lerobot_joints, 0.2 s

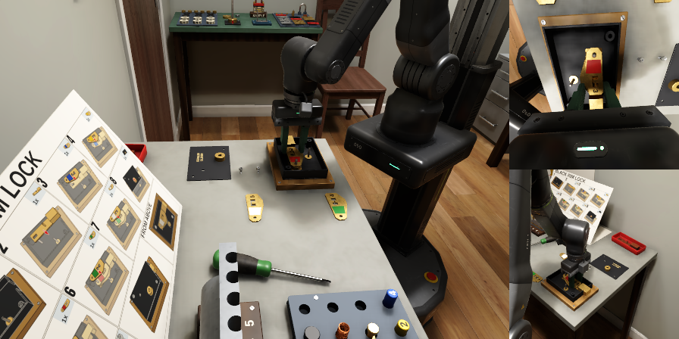R joints 3 33 110 0 37 115, 426 -85 44, 0 0 -100, 88 -47 0, 33. Torso joints 416. Base. Camera 942 434 489, -50 -65 -58, -81 59 3
{"j1.pos": 3.1, "j2.pos": 32.8, "j3.pos": 110.0, "j4.pos": 0.2, "j5.pos": 37.0, "j6.pos": 115.0, "grip.pos": 30, "t1.pos": 415.5, "forward.pos": 0.0, "left.pos": 0.0, "turn_left.pos": 0.0}

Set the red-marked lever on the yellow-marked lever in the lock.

{"j1.pos": 3.1, "j2.pos": 32.7, "j3.pos": 109.9, "j4.pos": 0.2, "j5.pos": 37.1, "j6.pos": 115.0, "grip.pos": 44, "t1.pos": 415.5, "forward.pos": 0.0, "left.pos": 0.0, "turn_left.pos": 0.0}
